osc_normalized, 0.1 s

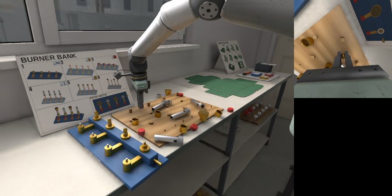R 406 -532 41, -5 1 -100, -11 -99 0, 11. Base. Camera 655 156 358, -35 -86 -36, -93 37 1

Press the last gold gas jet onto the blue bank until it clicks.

[0.047, 0.126, 0.055, -0.003, -0.178, 0.111, 1.00, 0.000, 0.000, 0.000]
